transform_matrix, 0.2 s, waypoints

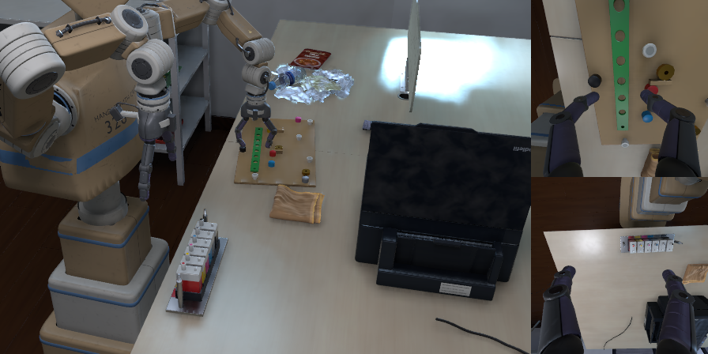R 280 -243 386, 0 0 -100, 0 100 0, 126, tips 0 -74 146, 0 74 147. L 285 488 47, 0 -1 -100, 98 20 0, 61, tips 0 39 146, 0 -38 147. Base. Camera 740 -1255 1094, -20 81 -55, 97 25 2
right matrix: -1.000 -0.001 -0.002 0.280 -0.001 1.000 -0.003 -0.243 0.002 -0.003 -1.000 0.386; gripper: 0.126; thumb: 0.000 -0.074 0.146; index: 0.000 0.074 0.147
left matrix: -0.205 0.979 0.001 0.285 0.979 0.205 -0.006 0.488 -0.006 -0.001 -1.000 0.047; gripper: 0.061; thumb: 0.000 0.039 0.146; index: 0.000 -0.038 0.147
base: 0.000 0.000 0.000

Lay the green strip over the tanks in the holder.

right matrix: -1.000 -0.001 -0.002 0.280 -0.001 1.000 -0.002 -0.245 0.002 -0.002 -1.000 0.386
left matrix: -0.205 0.979 0.001 0.285 0.979 0.205 -0.005 0.487 -0.005 0.000 -1.000 0.048
base: -0.003 0.031 0.000
